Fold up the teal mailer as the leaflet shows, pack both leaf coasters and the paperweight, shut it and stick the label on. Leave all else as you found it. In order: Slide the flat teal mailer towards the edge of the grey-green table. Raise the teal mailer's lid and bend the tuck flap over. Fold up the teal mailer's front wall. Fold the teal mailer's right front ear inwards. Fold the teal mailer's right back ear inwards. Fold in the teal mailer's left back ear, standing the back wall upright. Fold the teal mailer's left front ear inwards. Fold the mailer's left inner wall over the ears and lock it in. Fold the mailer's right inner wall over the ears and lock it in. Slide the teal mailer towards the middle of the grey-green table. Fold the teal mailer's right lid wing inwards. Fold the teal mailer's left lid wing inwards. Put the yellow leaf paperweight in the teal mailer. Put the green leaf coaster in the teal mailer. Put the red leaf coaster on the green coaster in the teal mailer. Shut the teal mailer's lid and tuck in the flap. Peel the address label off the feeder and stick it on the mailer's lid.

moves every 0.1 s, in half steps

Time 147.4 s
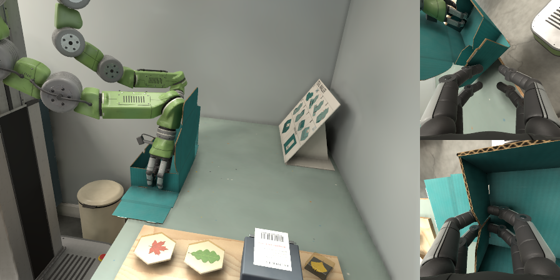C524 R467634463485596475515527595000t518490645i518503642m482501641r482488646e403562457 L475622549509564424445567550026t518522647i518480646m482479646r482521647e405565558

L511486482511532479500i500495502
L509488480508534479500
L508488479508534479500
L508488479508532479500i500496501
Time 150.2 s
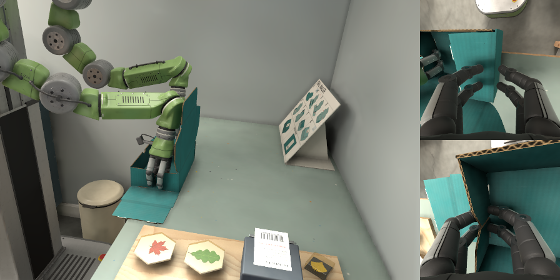C524 R467634462486596475515527595000t518490645i518503642m482501641r482488646e403563457 L475617520500595469516531594026t518522647i518480645m482479646r482521647e400568543

R493502498501500501500 L497520491524498494500i500495503
R493498498 L496524496524498497500i500495503
R494494500500500500500m500482490 L497524497526498498500
L497520497526498498500
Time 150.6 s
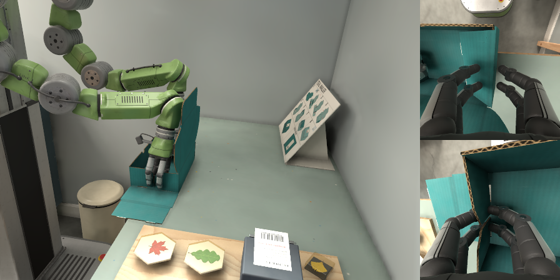C524 R466633462485596476515527595000t518490645i518503643m482502642r482490646e402563457 L476620519502599485516515598032t518522647i518474648m482478646r482521647e399569541

Rm500480488 L496524498526498498500i500502500
L496532501523498501500i500503500m500501501
L499528501515500502500
L497528503i500503499
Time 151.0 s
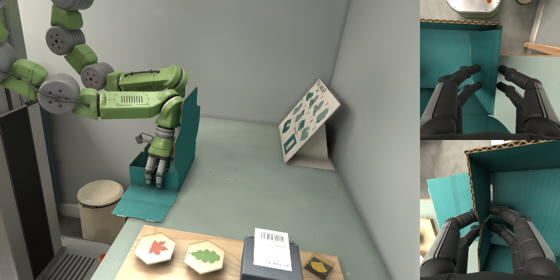C524 R466633462485596476515527595000t518490645i518503642m482502642r482490646e402562457 L476625518502600499515501599030t518522647i518476648m482477647r482521647e400570539

L497524503504500502500i500503499m500502500
L497516503i500503499m500503500
Li500503499
hold
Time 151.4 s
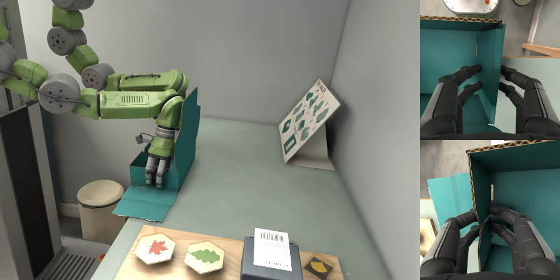C524 R466633462485596475515527595000t518490645i518503642m482502642r482490646e401562457 L476628519501600501515499599028t518522647i518478647m482478647r482521647e400570539

Ri500480489m500479487
L499502501t500496500r500497500
L498502504t500494500i500501500m500501500r500495500
L498502504500500503500t500494500r500495500
